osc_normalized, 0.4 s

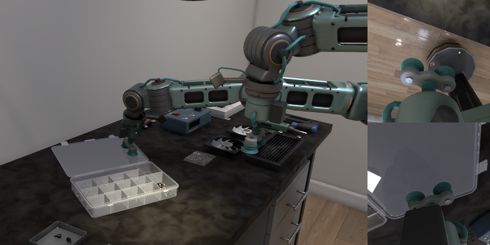R 746 -465 779, 9 -26 -96, 30 -91 27, 0. L 559 22 997, 0 -2 -100, -65 -76 1, 40. Camera 873 689 1297, -23 -91 -34, -97 22 7

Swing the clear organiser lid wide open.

[-0.002, -0.006, -0.002, 0.005, 0.004, 0.000, -1.00, 0.002, -0.009, -0.001, 0.000, 0.000, -0.002, -1.00]
